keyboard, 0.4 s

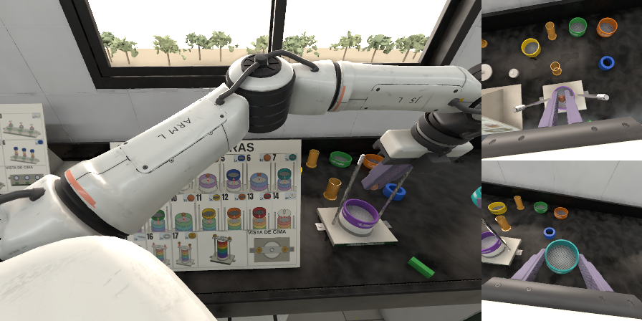R 595 320 295, -3 69 72, 100 0 4, 81. L 323 307 347, -1 93 36, 100 0 4, 17. Base. Head 43 35. Camera 1366, 0 57 82, 100 0 0

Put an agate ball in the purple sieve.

R> x5 L> f47 x5
